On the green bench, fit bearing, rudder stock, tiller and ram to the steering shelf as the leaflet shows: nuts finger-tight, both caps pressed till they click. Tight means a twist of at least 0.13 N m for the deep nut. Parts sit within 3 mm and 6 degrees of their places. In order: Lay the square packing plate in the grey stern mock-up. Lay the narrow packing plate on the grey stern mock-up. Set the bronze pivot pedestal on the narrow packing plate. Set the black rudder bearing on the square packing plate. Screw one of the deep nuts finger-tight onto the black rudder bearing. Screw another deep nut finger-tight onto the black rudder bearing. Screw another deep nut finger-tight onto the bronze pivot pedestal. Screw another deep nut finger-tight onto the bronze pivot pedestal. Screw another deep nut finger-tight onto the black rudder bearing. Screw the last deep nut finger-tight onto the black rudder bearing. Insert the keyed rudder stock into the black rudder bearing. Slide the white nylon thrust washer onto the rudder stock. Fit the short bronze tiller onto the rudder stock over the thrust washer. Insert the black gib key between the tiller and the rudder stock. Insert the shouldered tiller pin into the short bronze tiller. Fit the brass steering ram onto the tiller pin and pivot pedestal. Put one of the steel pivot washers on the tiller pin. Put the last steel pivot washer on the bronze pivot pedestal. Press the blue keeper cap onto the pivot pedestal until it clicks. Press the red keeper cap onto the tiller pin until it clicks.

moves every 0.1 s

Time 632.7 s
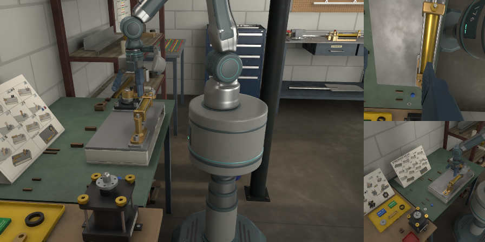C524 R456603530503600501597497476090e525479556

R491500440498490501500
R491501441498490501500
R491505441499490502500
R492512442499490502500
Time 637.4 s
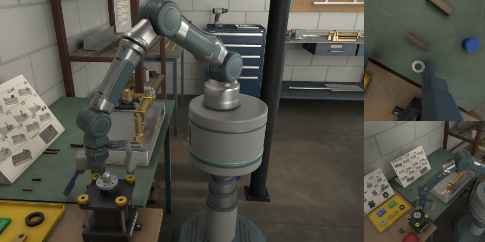C524 R434657448495600500598505518090e484526498

R504481501500503500500
R514466499500515500500
R523454497500528501500
R529448496500535501500
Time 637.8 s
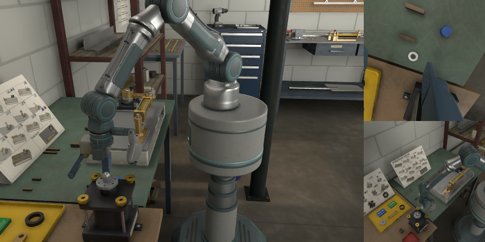C524 R440641447495600500599505489090e490517501

R527449496500539500500
R513458496500542500500
R496470498501545499500
R479485499501546499500
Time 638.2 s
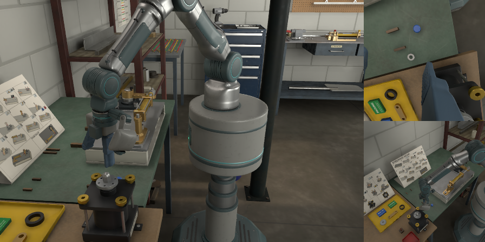C524 R443626445496600503572505431090e497509505

R469498500500547500500
R470511500500547500500
R477522499500546500500
R486535499500545501500
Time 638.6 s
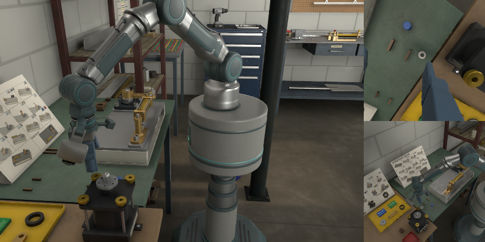C524 R431633444501600505510505401090e488518502

R493544498500544502500
R497540498500536501500
R499529499500526501500
R500514500500514501500
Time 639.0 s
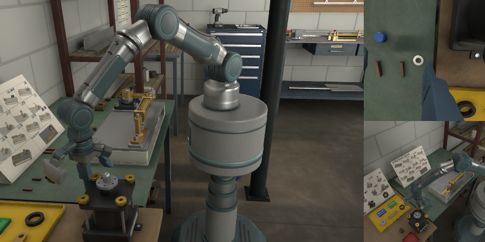C524 R429648444503600505465506407090e482529498

R501503501
hold
hold
R500505501500502500500
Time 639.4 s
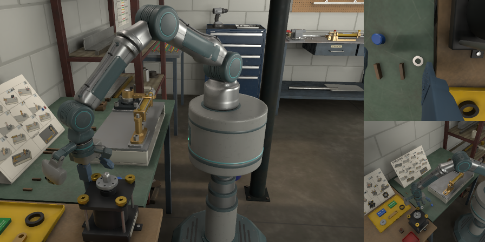C524 R429649444502600505461505408090e482529497

R500511502500505501500
R499513502500506501500
R500510502499505500500
R500509502499503500500
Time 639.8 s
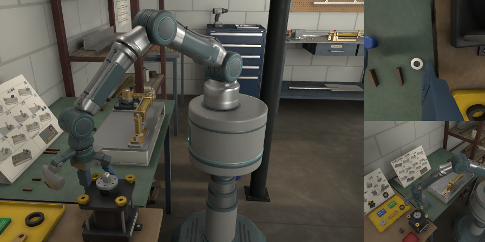C524 R429654444502600504454505411090e480532497

R501507501
R501505500
R501503500
R501501501
hold
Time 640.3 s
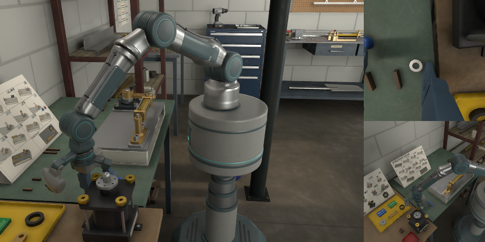C524 R429657444502600504453504412090e480534496

hold
R503500505500501500500
R505500508500503500500
R506500511501507500500
R506500512501511500500
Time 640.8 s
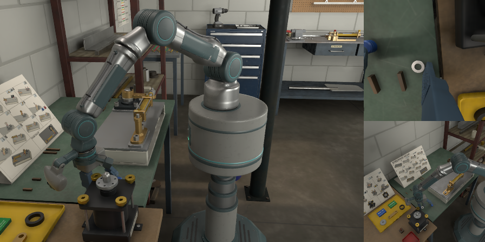C524 R430657446502600504449505414090e480532497

R508500514500516500500
R510500516500520500500
R512500517500521500500
R512500515500519500500
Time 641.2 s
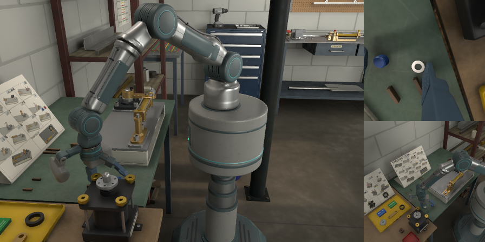C524 R432657451503600503430504429090e481527500

R513499513501514500500
R512499510501507499500
R508499506
R504499503500501500500
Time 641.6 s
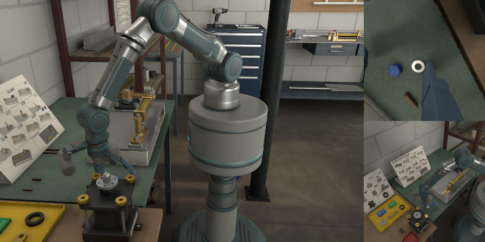C524 R437657456504600503419505442090e482524501

hold
hold
hold
R500491500500499500500
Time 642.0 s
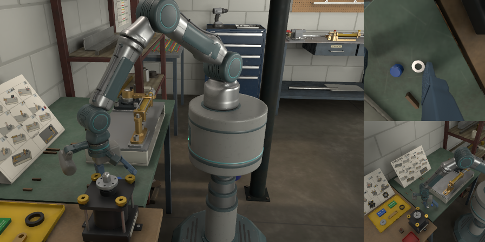C524 R438657456504600503418505442090e482524501

R500481499500496500500
R501468500500483500500
R503459502500469500500
R504454503500461500500
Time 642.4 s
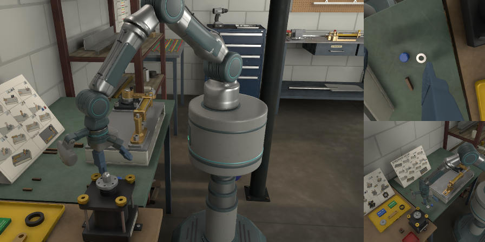C524 R438643456502600504441504419090e486517505

R504454502500458499500
R505460502500458499500
R505467502500458500500
R505478503500457500500
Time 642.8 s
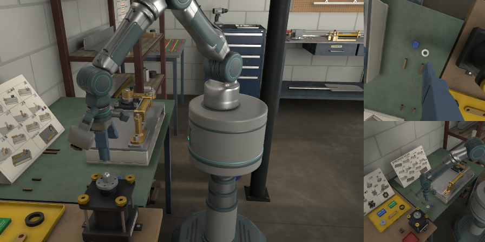C524 R439628457500600504494504400090e493507510

R505487503500457499500
R504495503500458499500
R504500502500458499500
R505506502500458500500
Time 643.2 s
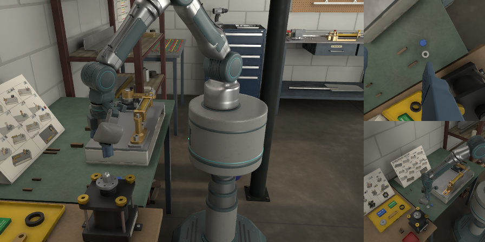C524 R441626457497600504562505422090e495505511

R505512502500457500500
R505521503500457500500
R505530503500458499500
R505535503500458499500
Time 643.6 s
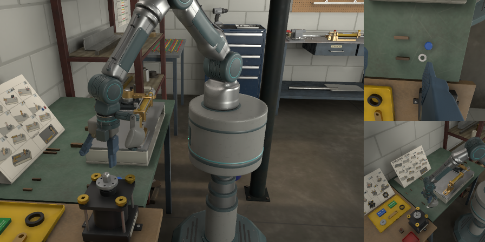C524 R443635458496600502595505468090e494507509

R505535502499460500500
R505528502499468500500
R504519502499477500500
R502509502500488500500
